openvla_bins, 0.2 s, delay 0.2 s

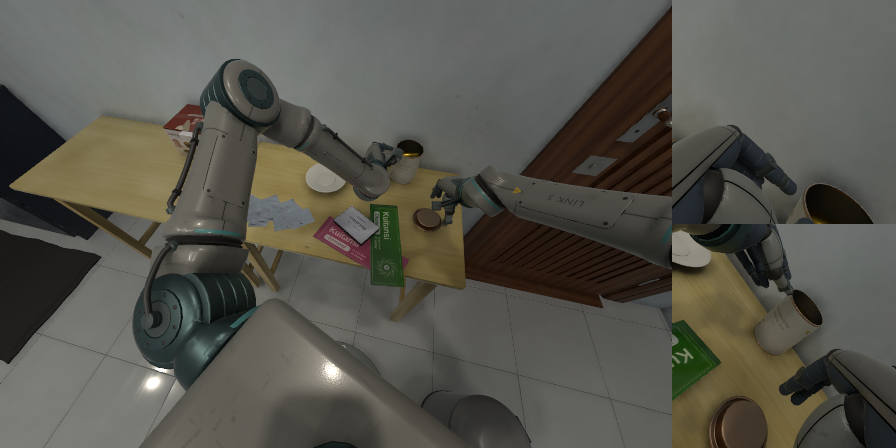R 286 -45 651, 11 54 84, -3 -84 54, 78, tips 15 1 122, 24 94 122, 6 94 123, -8 31 78, -18 32 70. L 180 -222 752, 74 -17 65, 53 74 -42, 4, tips 21 -27 122, 21 -67 123, 5 -27 83, -8 -24 92, -19 -33 92. Camera 1371, 0 -54 -84

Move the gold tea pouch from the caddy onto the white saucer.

128 128 128 128 128 128 214 128 128 128 128 128 128 128 128 128 128 128 128 128 128 128 132 120 121 124 114 151 15 128 128 128 128 128 128 128 127 127 128 128 123 128 129 125
